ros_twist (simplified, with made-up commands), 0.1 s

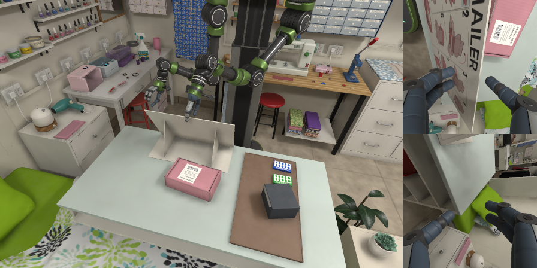R 431 -509 444, 83 -20 -52, 51 -13 85, 50, tips 0 -34 145, 12 33 146, -12 33 146. L 681 -178 577, 13 -18 -98, 99 -4 14, 50, tips 0 35 145, 12 -33 146, -12 -32 146. Base. Camera 1486 89 1156, -75 -20 -63, -27 96 2

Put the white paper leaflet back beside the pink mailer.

right_twist: {linear: {x: 0.000, y: 0.000, z: 0.000}, angular: {x: 0.00, y: 0.00, z: 0.00}}
right_gripper: {position: 0.050}
right_thumb: {thumb_x: 0.000, thumb_y: 0.000, thumb_z: 0.000}
right_index: {index_x: 0.000, index_y: 0.000, index_z: 0.000}
right_middle: {middle_x: 0.000, middle_y: 0.000, middle_z: 0.000}
left_twist: {linear: {x: -0.005, y: 0.008, z: 0.108}, angular: {x: 0.00, y: 0.00, z: 0.00}}
left_gripper: {position: 0.050}
left_thumb: {thumb_x: 0.000, thumb_y: 0.000, thumb_z: 0.000}
left_index: {index_x: 0.000, index_y: 0.000, index_z: 0.000}
left_middle: {middle_x: 0.000, middle_y: 0.000, middle_z: 0.000}
cmd_vel: {linear: {x: 0.000, y: 0.000}, angular: {z: 0.00}}
